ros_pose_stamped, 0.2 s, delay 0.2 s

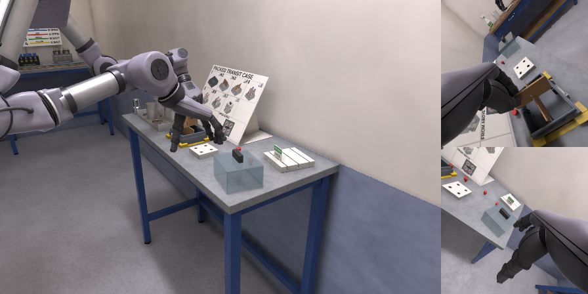R 284 -312 196, 0 0 -100, 100 0 0, 96, tips 15 -12 123, 26 105 124, 5 106 125, -16 106 122, -40 102 103. L 528 158 106, 10 -5 -99, 7 100 -4, 0, tips 15 -40 124, 21 -53 125, 5 -53 125, -12 -43 55, -28 -41 51. Base. Camera -67 -967 501, 50 77 -40, 83 -55 -1
right_pose: {position: {x: 0.2835, y: -0.3120, z: 0.1960}, orientation: {x: 0.707, y: 0.707, z: 0.000, w: 0.000}}
right_gripper: {position: 0.0960}
right_thumb: {thumb_x: 0.0150, thumb_y: -0.0120, thumb_z: 0.1231}
right_index: {index_x: 0.0259, index_y: 0.1054, index_z: 0.1244}
right_middle: {middle_x: 0.0050, middle_y: 0.1063, middle_z: 0.1253}
right_ring: {ring_x: -0.0161, ring_y: 0.1062, ring_z: 0.1217}
right_little: {little_x: -0.0397, little_y: 0.1020, little_z: 0.1032}
left_pose: {position: {x: 0.5277, y: 0.1583, z: 0.1064}, orientation: {x: 0.032, y: 0.998, z: -0.022, w: 0.051}}
left_gripper: {position: 0.0000}
left_thumb: {thumb_x: 0.0147, thumb_y: -0.0396, thumb_z: 0.1239}
left_index: {index_x: 0.0209, index_y: -0.0526, index_z: 0.1252}
left_middle: {middle_x: 0.0050, middle_y: -0.0527, middle_z: 0.1248}
left_ring: {ring_x: -0.0118, ring_y: -0.0429, ring_z: 0.0553}
left_little: {little_x: -0.0278, little_y: -0.0405, little_z: 0.0507}
base: {forward: 0.0000, left: 0.0000, turn_left: 0.000}

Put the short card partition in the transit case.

right_pose: {position: {x: 0.2835, y: -0.3119, z: 0.1960}, orientation: {x: 0.707, y: 0.707, z: 0.000, w: 0.000}}
left_pose: {position: {x: 0.5290, y: 0.1589, z: 0.1036}, orientation: {x: 0.026, y: 0.998, z: -0.024, w: 0.055}}
left_gripper: {position: 0.0003}
left_thumb: {thumb_x: 0.0168, thumb_y: -0.0518, thumb_z: 0.1199}
left_index: {index_x: 0.0199, index_y: -0.0439, index_z: 0.1216}
left_middle: {middle_x: 0.0050, middle_y: -0.0474, middle_z: 0.1220}
left_ring: {ring_x: -0.0116, ring_y: -0.0421, ring_z: 0.0558}
left_little: {little_x: -0.0276, little_y: -0.0406, little_z: 0.0507}
base: {forward: 0.0001, left: -0.0002, turn_left: 0.000}
